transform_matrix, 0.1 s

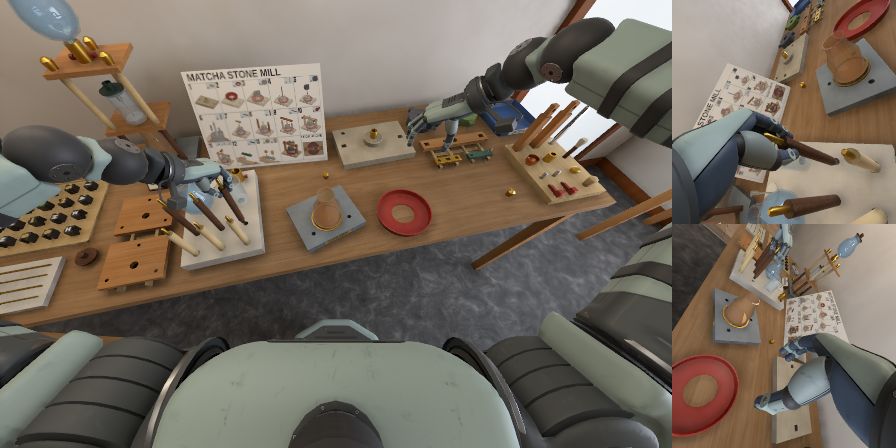R 542 -213 262, 1 0 -100, 33 94 0, 64, tips 12 1 105, 20 78 105, 5 78 106, -8 34 55. L 453 277 194, 0 -1 -100, -86 51 0, 11, tips 12 -33 104, 18 -58 106, 4 -56 106, -9 -34 56. Base. Head 0 60. Camera 121 1 624, 49 0 -87, 0 -100 0
right matrix: -0.944 0.329 0.009 0.542 0.329 0.944 -0.001 -0.213 -0.009 0.002 -1.000 0.262; gripper: 0.064; thumb: 0.012 0.001 0.105; index: 0.020 0.078 0.105; middle: 0.005 0.078 0.106; ring: -0.008 0.034 0.055
left matrix: -0.513 -0.858 0.001 0.453 -0.858 0.513 -0.008 0.277 0.007 -0.005 -1.000 0.194; gripper: 0.011; thumb: 0.012 -0.033 0.104; index: 0.018 -0.058 0.106; middle: 0.004 -0.056 0.106; ring: -0.009 -0.034 0.056
base: 0.000 0.000 0.000
head: 0.001 1.050

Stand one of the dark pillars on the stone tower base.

right matrix: -0.944 0.331 0.009 0.542 0.331 0.944 0.001 -0.213 -0.008 0.003 -1.000 0.262; ring: -0.008 0.034 0.056
left matrix: -0.541 -0.841 -0.002 0.451 -0.841 0.541 -0.009 0.252 0.009 -0.003 -1.000 0.220; gripper: 0.000; thumb: 0.013 -0.041 0.101; index: 0.017 -0.052 0.105; middle: 0.004 -0.054 0.105; ring: -0.008 -0.034 0.056
head: 0.003 1.048
